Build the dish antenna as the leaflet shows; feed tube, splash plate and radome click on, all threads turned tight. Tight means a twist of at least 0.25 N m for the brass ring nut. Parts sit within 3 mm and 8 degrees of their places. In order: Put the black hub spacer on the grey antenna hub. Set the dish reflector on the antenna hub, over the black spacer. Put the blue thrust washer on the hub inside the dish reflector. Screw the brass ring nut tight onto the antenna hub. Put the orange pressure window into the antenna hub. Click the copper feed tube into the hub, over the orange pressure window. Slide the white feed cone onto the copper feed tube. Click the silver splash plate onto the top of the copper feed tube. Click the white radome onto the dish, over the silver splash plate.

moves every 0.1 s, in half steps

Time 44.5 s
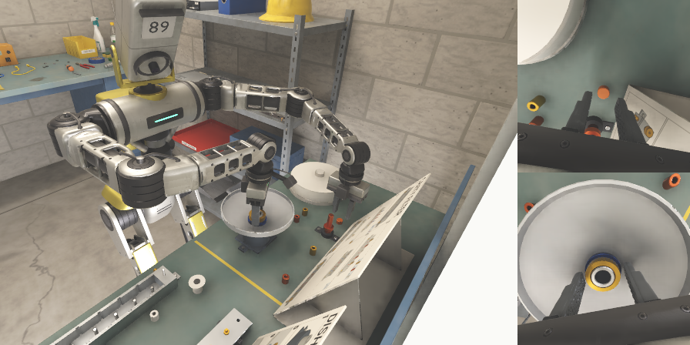C533 R502645417500600500494500400056e445587372 L569658438500600500577500436034e535591500

R500500500500388500500
R500500500500388500500
R500500500500388498500
R500500500500388498500
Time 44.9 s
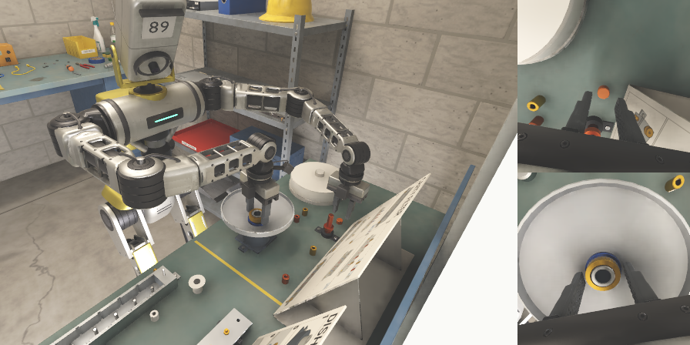C533 R502645417500600500569500428056e445587372 L569658438500600500577500436034e535591500

R500500500500388500500
R500500500500388500500
R500500500500388500500
R500500500498388500500
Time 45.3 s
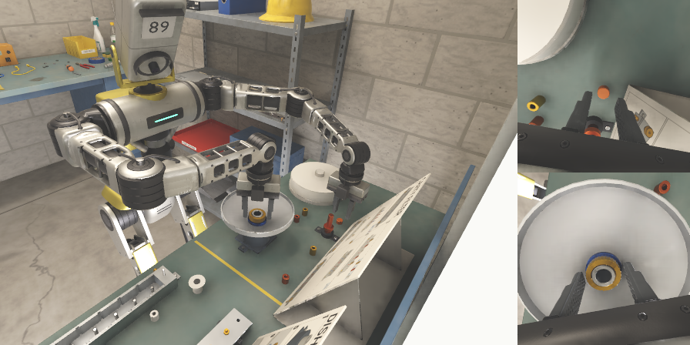C533 R502645417500600501600500502056e445588372 L569658438500600500577500436034e535591500

R500500500498388500500
R500500500500388500500
R500500500500388500500
R500500500500388500500
